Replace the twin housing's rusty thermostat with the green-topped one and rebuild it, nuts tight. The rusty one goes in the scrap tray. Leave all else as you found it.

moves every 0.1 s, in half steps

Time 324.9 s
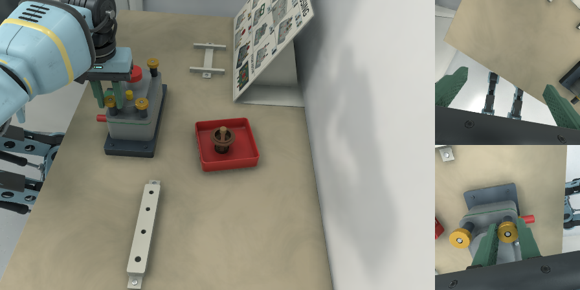C549 R450639396500600500400500498027e419590325 L447612500501600500534500406110e399589552

hold
R497500503500450500510
R497500503500400500507
R498500501500380500500e518526496
R500500500500380500500
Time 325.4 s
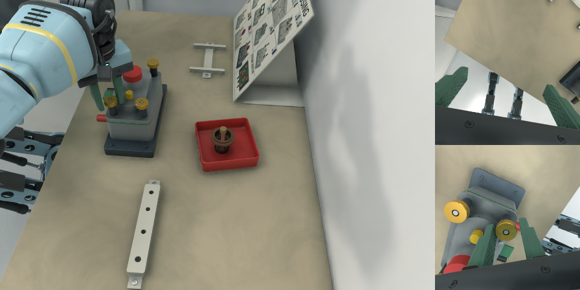C549 R450639396500600500424500435034e421593324 L447612500501600500534500406110e399589552

R502500499498380501500
R500500500497380499500
R500500500499380498500e512520498
R499500498500380500500
R499500498498380501500
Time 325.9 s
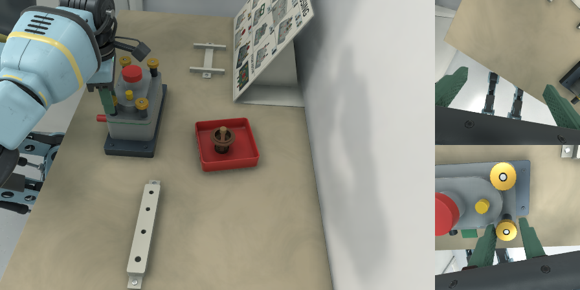C549 R450639396500600500525500403034e424598324 L447612500501600500534500406110e399589552

R500500500498380501500
R501500502498380501500e513514500
R500500500499380498500
R500502500499380498500
R500500500500380500500
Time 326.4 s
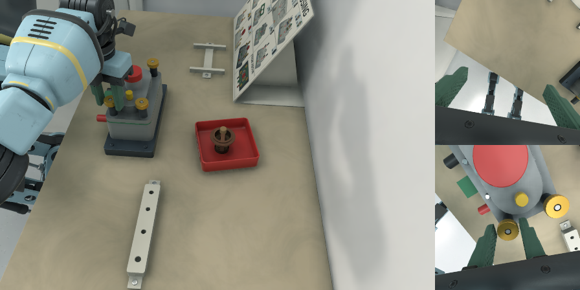C549 R450639396500600500598500480034e427601324 L447612500501600500534500406110e399589552

R500500500498380501500
R502500499497380499500
R500500500497380499500e509510501
R499500498500380500500
R500500500500380500500
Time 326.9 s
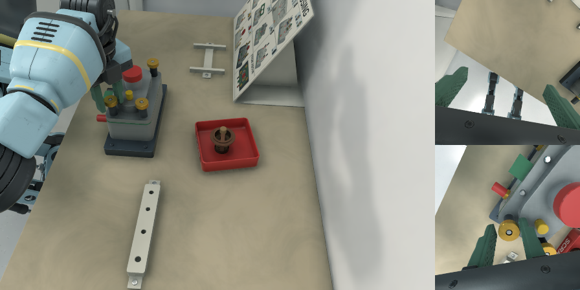C549 R450639396500600500561500579034e428603324 L447612500501600500534500406110e399589552

R500500500499380498500
R500500500497380499500e507508502
R500500500498380501500
R500500500498380501500
R500500500500380500500
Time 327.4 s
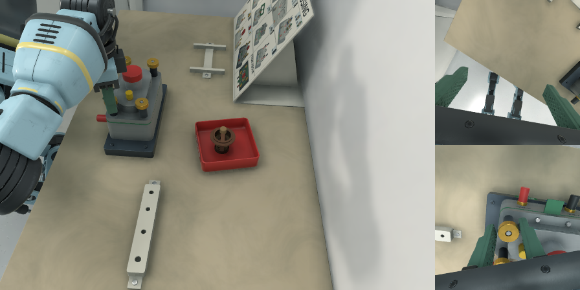C549 R450639396500600499456500590034e430605324 L447612500501600500534500406110e399589552

R500500500500380500500e506512500
R500500500499388498500
R502500499499428498500
R500500500500474500500
hold
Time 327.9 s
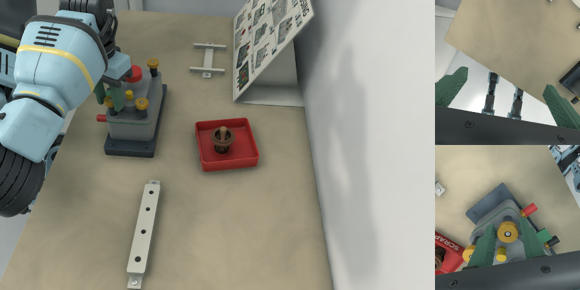C549 R450639396500600500410500544034e430607324 L447612500501600500534500406110e399589552

hold
R500500500500550500466
R500500500500600500500
R500500500500618500500
R502500499502620499500e497498499
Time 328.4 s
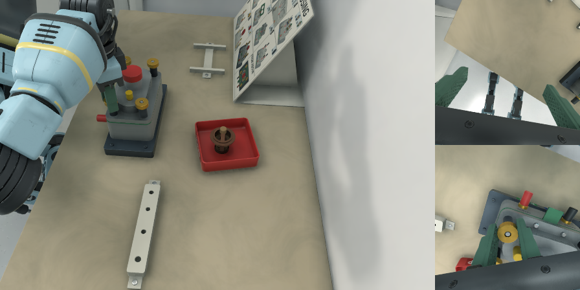C549 R450639396500600499458501591027e430605324 L447612500501600500534500406110e399589552

R502500499502620499500
R501500497503622501500
R501500497503620501500
R503500497502620499500
R502500495502620499500e496496499
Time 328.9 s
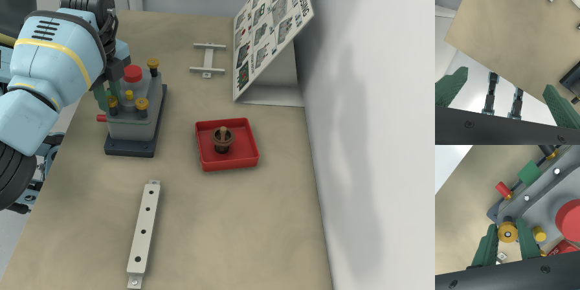C549 R450639397500600500563500577027e428603324 L447612500501600500534500406110e399589552

R502500495502622499500
R501500496500622500500
R500500494500620500500
R500500494500620500500e495498498
R498500494500620500500
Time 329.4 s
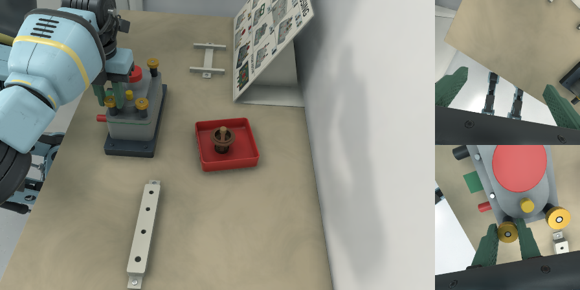C549 R450639397500600500597500477027e427601324 L447612500501600500534500406110e399589552

R498500494501620502500
R496500495501620502500
R496500495501620502500
R496500495501620502500e493494498
R494500496501620502500
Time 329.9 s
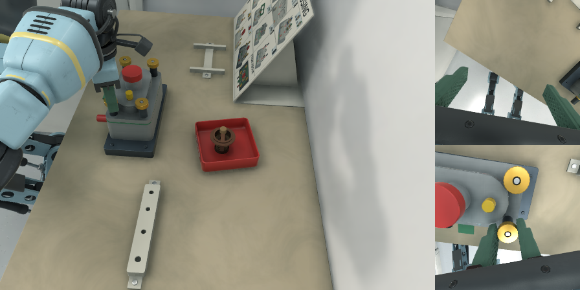C549 R451640397501600500533500406027e425598324 L447612500501600500534500406110e399589552

R494500496501620502500
R497500499503622501500
R499500498503622501500
R499500498501622502500e490484502
R499500498501624502500
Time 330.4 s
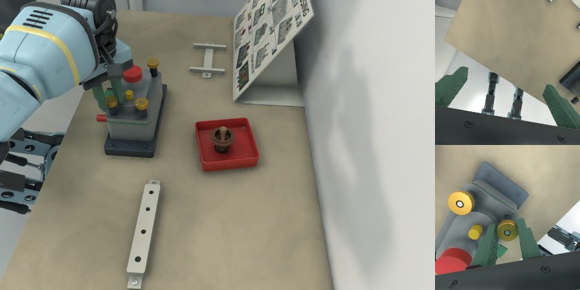C549 R450640396500600500423500437027e422594324 L447612500501600500534500406110e399589552

R499500498500624500500
R497500499500614500500e486482503
R497500499500574500500
hold
hold
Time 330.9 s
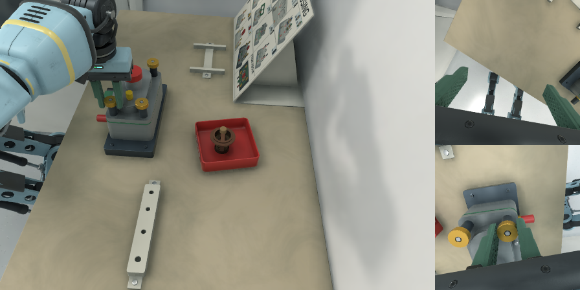C549 R450640396500600500400500496026e420591325 L447612500501600500534500406110e399589552

hold
R497500499500502500514
hold
R498500501500502500500
R500500500
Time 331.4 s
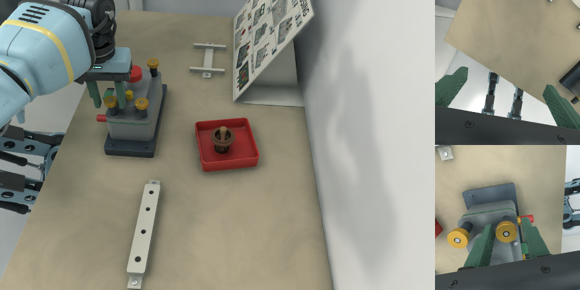C549 R450640396500600500400500497040e419591325 L447612500501600500534500406110e399589552

R500486500
R500462500
R504442488500492500500
R512434464500476500500
R522436437500458500500
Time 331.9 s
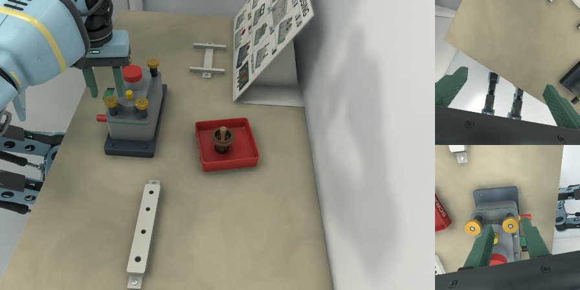C549 R452627391500600500401500486040e417590324 L447612500501600500534500406110e399589552

R529440417500442500500
R534452407498434501500e485530476
R536462406498432501500e475518479
R528478419498436501500e475510484
R521500441497448499500e481510488
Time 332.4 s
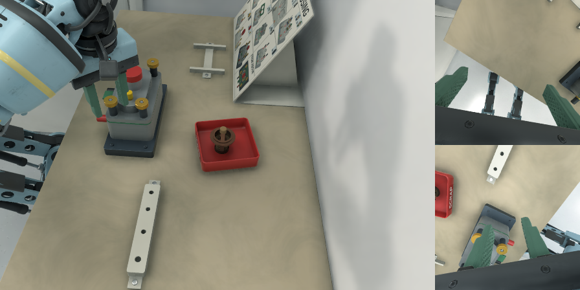C549 R460617369500600501425501434040e413597318 L447612500501600500534500406110e399589552

R515508465497466499500e488506491
Re495500498
R501502497
hold
hold
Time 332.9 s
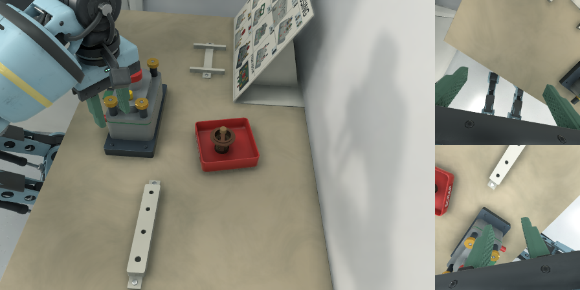C549 R461618366500600500432500427040e411598317 L447612500501600500534500406110e399589552

hold
hold
hold
hold
hold
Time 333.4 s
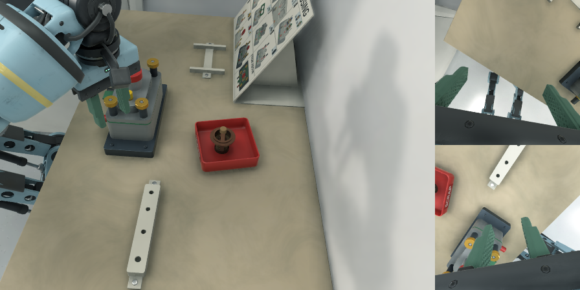C549 R461618366500600500432500427040e411598317 L447612500501600500534500406110e399589552

done
